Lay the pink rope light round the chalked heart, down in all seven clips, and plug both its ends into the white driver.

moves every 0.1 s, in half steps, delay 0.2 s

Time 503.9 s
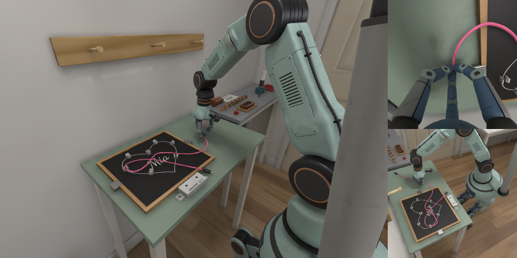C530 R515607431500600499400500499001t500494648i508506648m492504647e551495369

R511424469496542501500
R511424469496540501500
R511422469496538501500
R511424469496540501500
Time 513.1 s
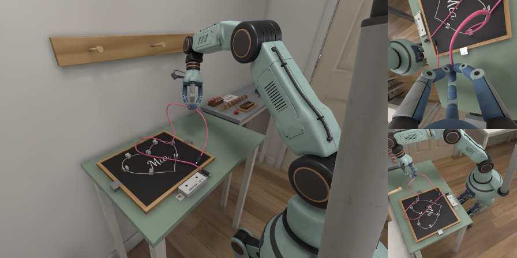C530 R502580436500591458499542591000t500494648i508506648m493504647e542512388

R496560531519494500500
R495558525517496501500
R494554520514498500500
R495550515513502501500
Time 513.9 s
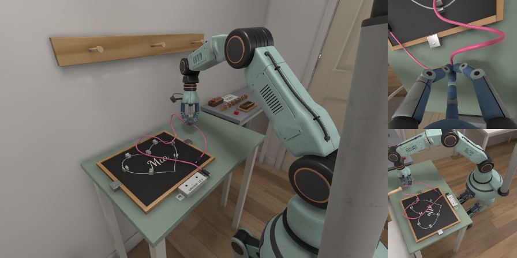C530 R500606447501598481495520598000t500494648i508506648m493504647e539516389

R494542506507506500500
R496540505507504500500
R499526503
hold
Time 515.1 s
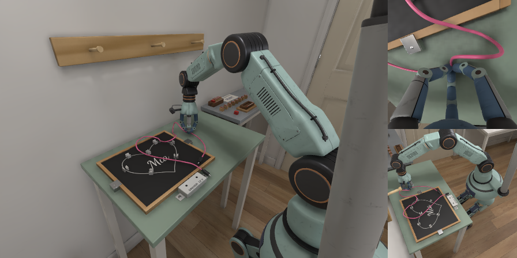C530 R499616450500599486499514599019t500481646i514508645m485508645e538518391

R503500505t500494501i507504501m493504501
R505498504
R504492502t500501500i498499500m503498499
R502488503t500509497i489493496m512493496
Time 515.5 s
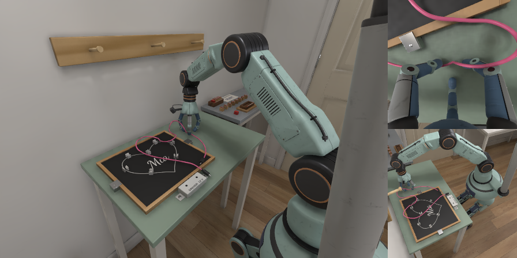C530 R500615450500599486499514599044t500470647i526515647m474515647e538519391

R503478505506500501500t500513495i483490493m517490493
R506468506510500501500t500509497i489494496m511494496
R511454502512500500500t500503500i497498500m503498500
R516444499514500500500t500490504i513507505m487507505
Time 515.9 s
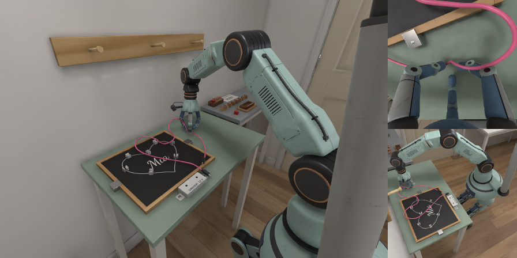C530 R501609451500600491499509600015t500481643i512507642m488507642e540515389

R519438492514500500500
R520436482510500501500i510506503
R517442472504500499500
R513454465502500499500
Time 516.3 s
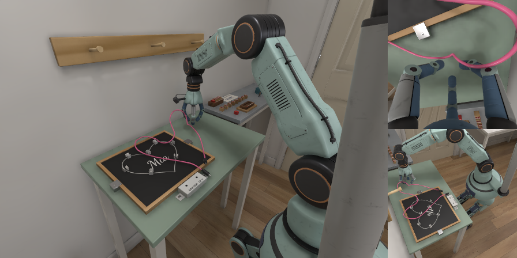C530 R504598450499600499499501600039t500471647i524513646m477513646e544505381

R507474474m499501500
hold
hold
R499500503
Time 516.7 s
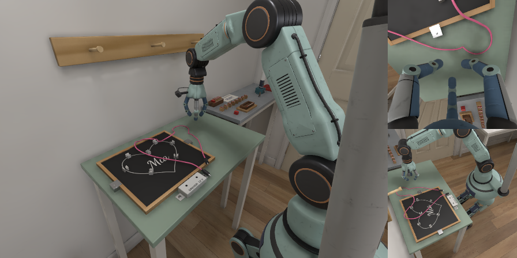C530 R506592444500600500499500600042t500471647i525514647m475514647e547500375

hold
hold
R460508476500474500500t500505500i497498500m503498500
R419516453500446500500t500506500i496497500m505498500
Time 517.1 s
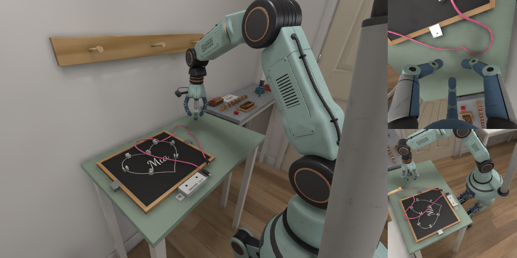C530 R506592445500600500499500600042t500471647i525514647m475514647e547500375

R402520442499434498500t500506500i496497500m505498500
R404520443500432500500t500505500i495497500m505497500
R406518444501436502500t500505498i495498498m505497498
R405518442501436502500t500513495i485492493m515491493
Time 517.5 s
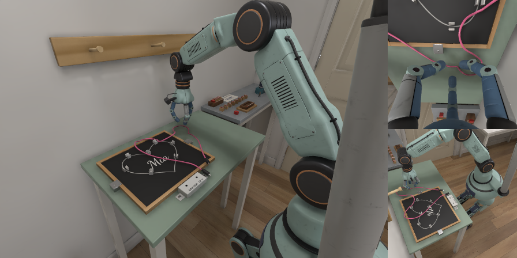C530 R488595434501600500456500590031t500477647i521511647m479512647e539503373

R405520442501436502500t500501500i499500500m501499500
R406522444501438502500t500497502
R410526446501446502500
R409534445499454503500t500497501
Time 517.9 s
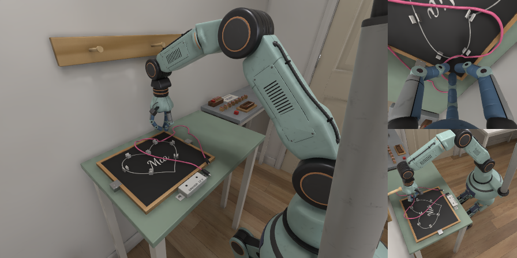C530 R467600421500600502419499559019t500482646i515509645m485509645e530507370

R414544449499468503500
R423550455498480504500
R454534473497490502500
R486512490
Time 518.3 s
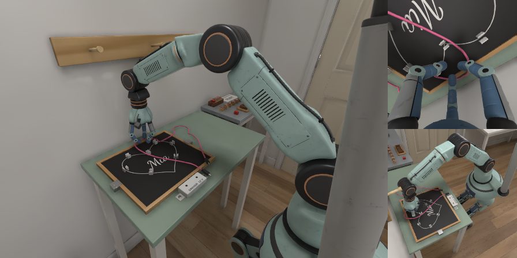C530 R447610409499600501406498535025t500479647i518510646m482510646e519517369

hold
hold
hold
hold
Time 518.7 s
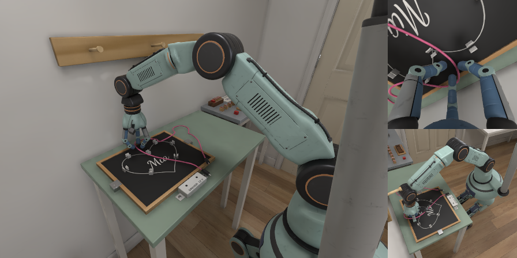C530 R446610409498600501406498535025t500479647i518510646m482510646e517518369

R503502493503496501500t500506499i496498500m504498500
R505504485503494501500
R504502483503494501500t500505500i496498500m504498500
R501502487503494501500t500504500i496497500m504498500
R502502492t500504500i496497500m504498500
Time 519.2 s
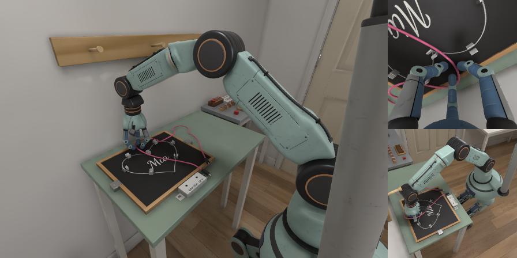C530 R447611407498600502405497532017t500485646i514509646m485508646e518516367

R501502497t500505500i496497500m504498500
R500502500t500504500i496498500m504497500
Rt500504500i496498500m504497500
Rt500505500i495497500m505497500
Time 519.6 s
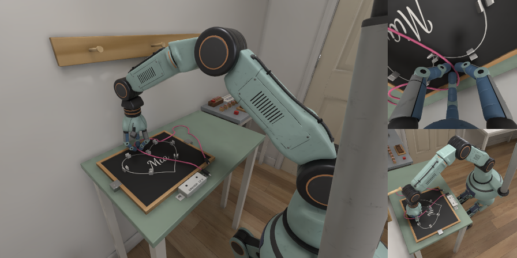C530 R447611406498600503405497530008t500489647i511506647m489506647e518515367

Rt500505500i494497499m505497499
Rt500506500i493496499m506497499
Rt500506499i492496498m506497499
Rt500507499i492495498m506497499
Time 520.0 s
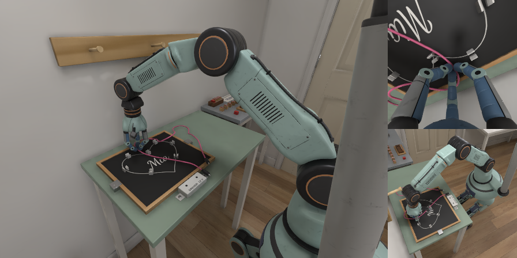C530 R447611406498600503405497530002t500493648i509506649m492504647e518516367

Ri496497498m507497499
Rt500512493i483490489m515492490
Rt500522486i471482478m527485479
Rt500529479i464478467m535480467
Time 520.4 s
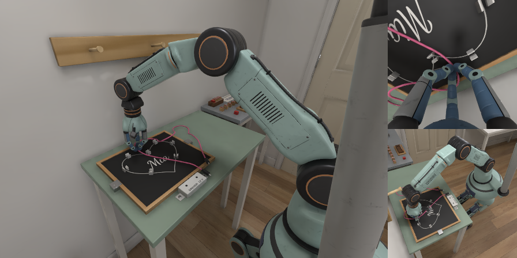C530 R447611406498600503405497530000t500495649i508506650m493504649e518516367

Rm535480468
Ri465479468
hold
R500504500496500498500
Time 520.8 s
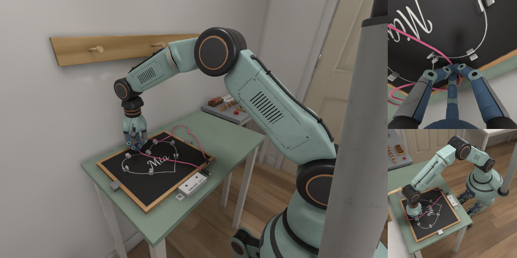C530 R447611406498600503405497530000t500496647i506505649m494504649e518516367

R500508500495500496500
R498510501495500496500
R500508500
R500506500
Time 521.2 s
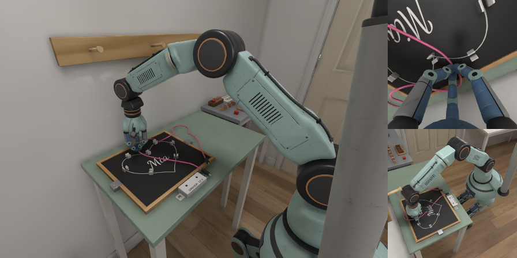C530 R447612406500600501405499530000t500497647i506505649m494504649e517518368

hold
hold
hold
hold
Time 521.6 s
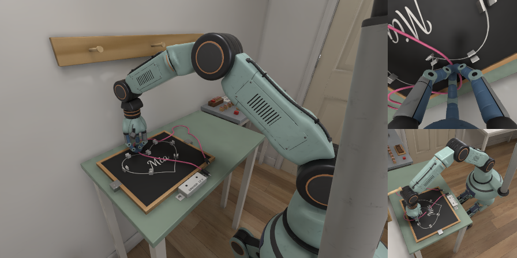C530 R447613406500600500405500530000t500497647i506505649m494504649e517518368

Rt500526481i466479469m533480469
Rt500516488i476485480m523486480
Rt500496496i497497493m503498493
Rt500484500i510505498m490506498
Rt500483500i512507498m488508499
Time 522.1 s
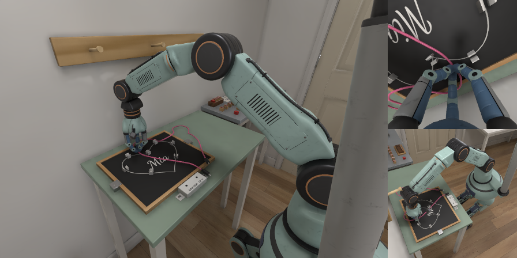C530 R447613406500600500405500530000t500496647i506504648m493504648e517518368

Rt500485502i513508500m487509501
Rt500495501i507504501m493504501
Ri502501501m498501500
Rm501499500
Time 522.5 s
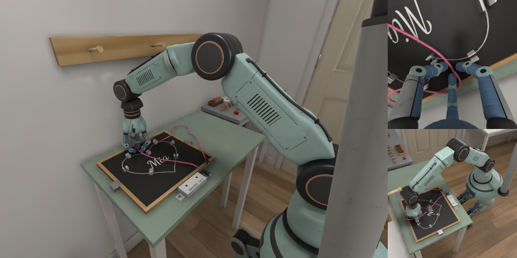C530 R447613406500600500405500530027t500478647i518511646m481511646e517518368

R500502500
R500504500
R500506500
R500506500
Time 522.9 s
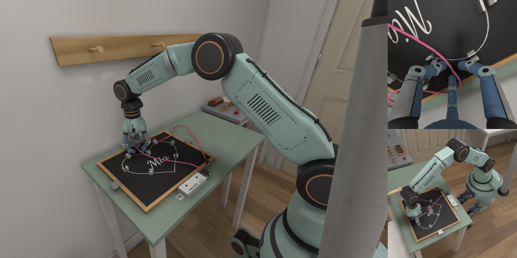C530 R447613406500600500405500530026t500479647i518511647m482510646e517518368

R500506500
hold
R500506500
Rt500501499
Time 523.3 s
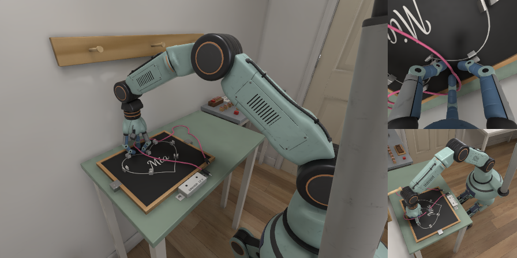C530 R447614406500600500405500530026t500479647i518510646m482510646e516519368

R500508500
hold
Rm501500501
hold
R502506499t500504501i496498501m504499501
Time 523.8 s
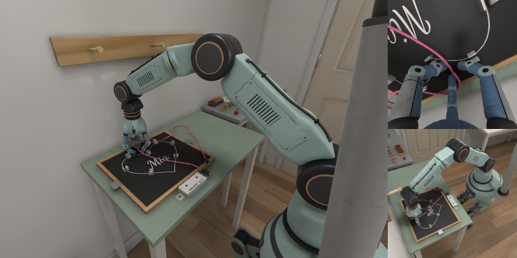C530 R447614406500600500405500530025t500480646i518510646m482510646e516518368

R502500499i496498500m504498500
R503494501t500504500i495498500m504497500
R501492502t500506500i495497500m505497500
Ri496497500
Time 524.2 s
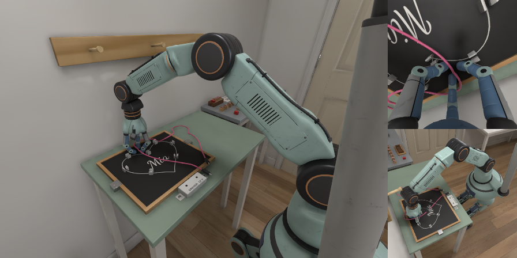C530 R447614406500600500405500530017t500484647i515508647m486508647e517518368

R500498500t500505500i495497500m505498500
Rt500505500i495497500m505497500
Rt500505500i495497500m505497500
Rt500506500i495497500m505497500
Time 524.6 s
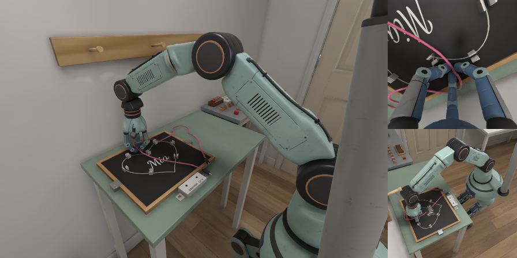C530 R448613406500600500405500530005t500490647i509505647m491506647e517518368

Rt500507499i494496499m506496499
Rt500508499i493496499m507496499
Rt500504498i496497498m505497498
Rt500515492i482489489m518490489
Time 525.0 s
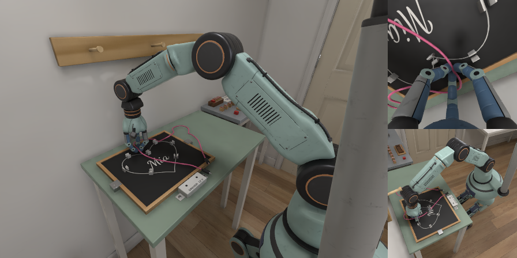C530 R447613406500600500405500530003t500492649i508506649m491505650e517518368

Rt500525484i471482477m530483477
Rt500531479i465479468m535480468
Rt500528481i467480470m533481470
hold
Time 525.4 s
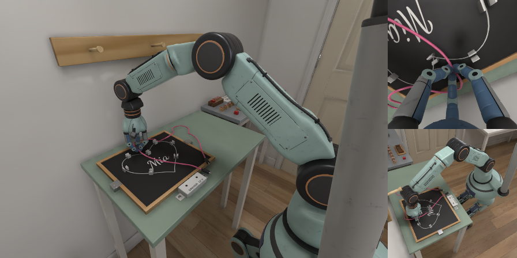C530 R447613406500600500405500530000t500495647i506504648m495503647e517518368

R499498498500498500500i467480470
R495488484500490500500
R490478463500478500500
R488480448500468500500
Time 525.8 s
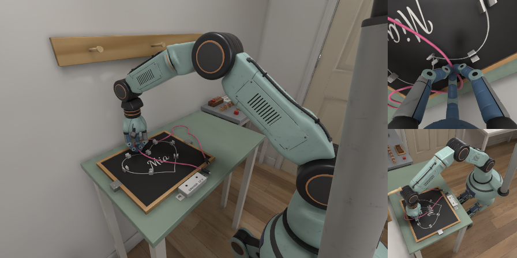C530 R447611404500600500403500525000t500495647i506504648m495504647e517517367

R490490444500464500500
R490500444500462500500
R492500443498462501500
R496498446498462501500
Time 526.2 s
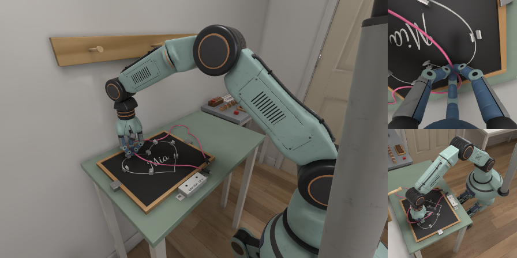C530 R445610392500600500400500498000t500495647i506504648m495504647e517514362

R498500446500462500500
R502500448499462498500
R505500449497462499500
R508500450498462501500
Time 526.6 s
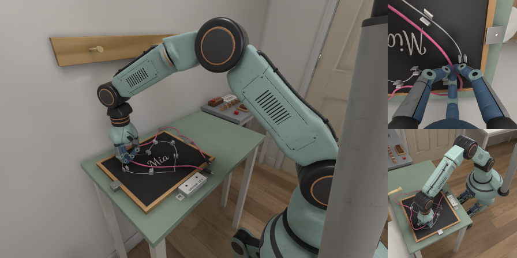C530 R444609382500600500404500473000t500495647i506504648m495503647e518511357

R509500451500462500500
R520498461500462500500
R531498475498464501500
R543498493497470499500
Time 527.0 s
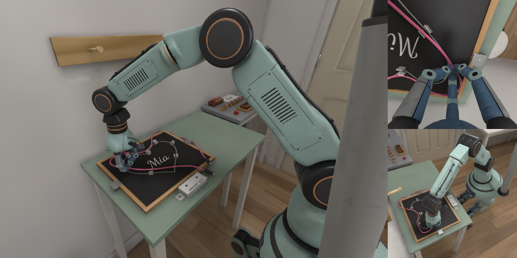C530 R448609371500600500417500444000t500495647i506504648m495503647e521507353

R548500512499478498500
R545500521
R535498525
R521500517
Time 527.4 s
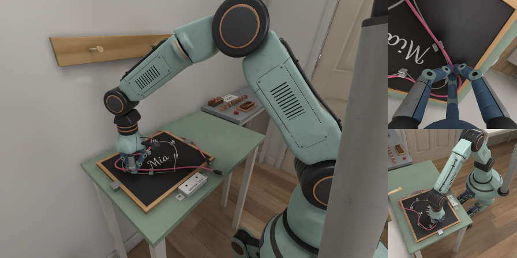C530 R457609373500600500425500434000t500495647i506504648m495503647e527502353

hold
hold
R498502501500508500500
R499504503501516502500
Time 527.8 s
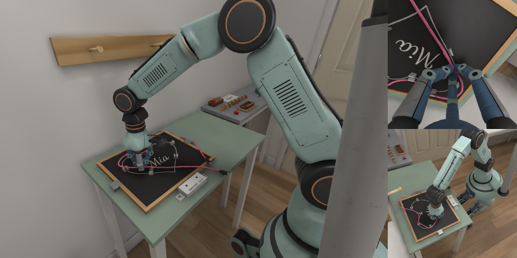C530 R459609375500600500425500434000t500495647i506504648m495503647e528501354

R501506502501516509500
R503510501499510520500
R503512501498506525500
R504514499499502527500
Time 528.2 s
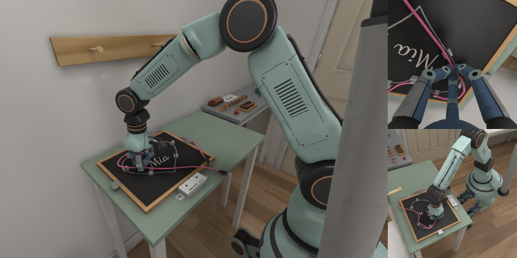C530 R459611375493600500419494442000t500495647i506504648m495503647e530500354

R504514499499500527500
R504510499500500526500
R506506501501500516500
R506502501
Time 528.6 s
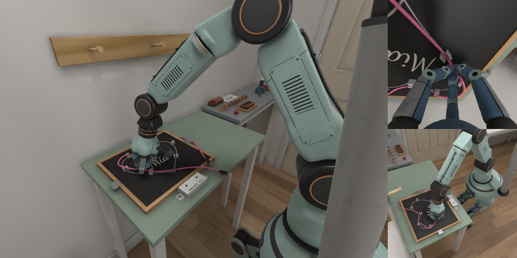C530 R459614375473596499421478442000t500495647i506504648m495503647e536496354

R500502500498500501500
hold
R496500501
R493500500
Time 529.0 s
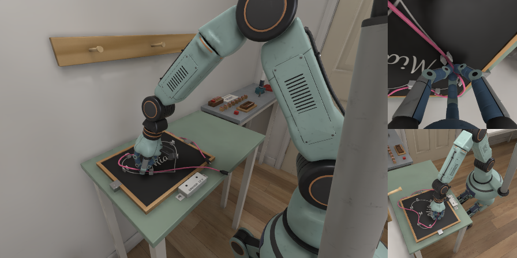C530 R460614375471596499422475442000t500495647i505504648m495503647e537496354

R494500499
hold
hold
R497498499499500496500t500527482i468480471m532481471
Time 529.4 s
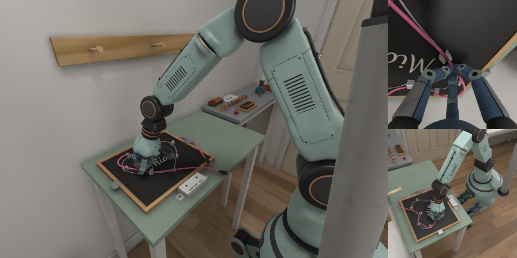C530 R459614375471596499422475442000t500495647i505504648m495503647e536496354

R496496501502500492500t500516488i478486481m522487481
R496498501501500487500t500495496i500499494m500500494
R497498502500502486500t500483499i516508499m484509499
R495500503500502486500t500479500i520511500m481512500
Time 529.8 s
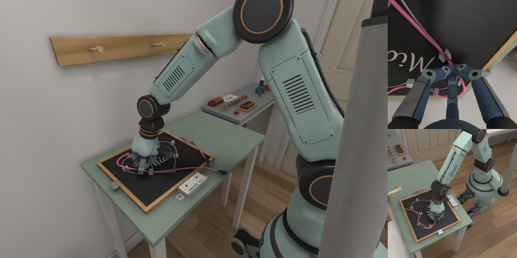C530 R458613375478597499420481442000t500492645i506504645m494503645e534497354

R494500502500500486500t500481502m483510502
R491498501501500483500t500491501i509505501m491505501
R492498503501502480500t500498501i502501501m497501501
R492500505501502480500
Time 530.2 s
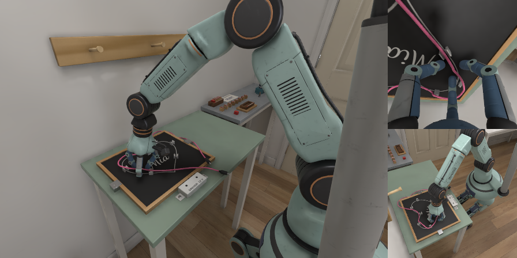C530 R457613376488599499419490443039t500472646i524514646m477514646e530500354

R492498503501502483500t500501500
R496490501501500490500
R498478501
R500464500
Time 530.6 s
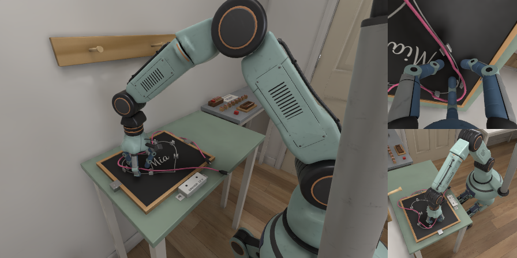C530 R456612376500600500417500444038t500473647i523513647m476513647e525504355

R498456501
R498468501
R500488500
hold
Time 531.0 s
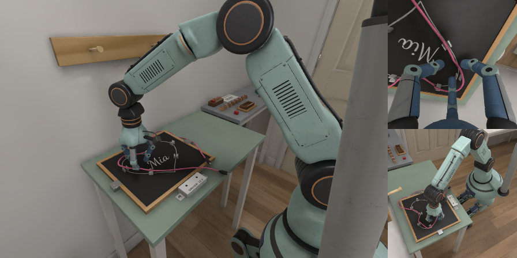C530 R456605376500600500417500444038t500473647i523513647m476513647e528501354

hold
R490500528500530500500t500505500i495497500m505497500
R479502556501558502500
R474502567499568503500t500505500m505497500
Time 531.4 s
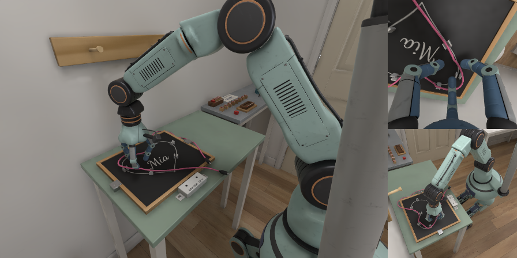C530 R455604378499600500413500451037t500474647i523513647m477513647e527502355

R476504566501566504500t500508497i490494495m511494495
R476520566502554503500t500501500i499500500m501500500
R477532563501540502500
R484524541500520500500i504502502m496502502
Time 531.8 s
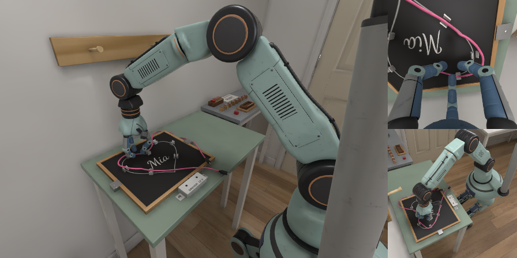C530 R449607395497600501400497500020t500481646i515509645m485509645e522508361

R494508513
R500500500503500501500
hold
R500500500
